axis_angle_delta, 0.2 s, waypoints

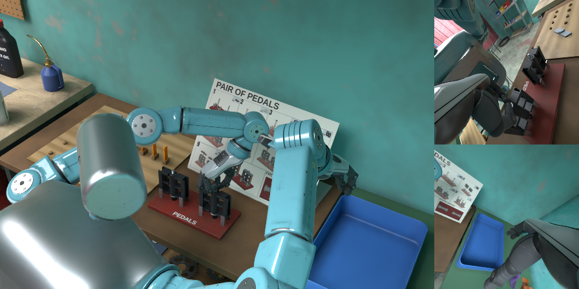R 421 -340 361, 0 0 -100, 97 -26 0, 96, tips 15 -12 123, 21 106 124, 4 106 125. L 494 9 115, 1 0 -100, 92 -38 1, 2, tips 18 -34 106, 19 -58 109, 6 -44 63. Base. Camera -293 -671 1067, 61 52 -60, 66 -75 1

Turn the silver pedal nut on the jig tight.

right position: 0.1 0.0 0.0; thumb: 0.0 0.0 0.0
left position: 0.1 -0.1 -0.1; rotation: 0.32 0.26 0.91 0.3; gripper: 0.0; thumb: 0.0 0.0 -0.1; index: 0.0 0.1 0.0; middle: 0.0 0.0 0.0
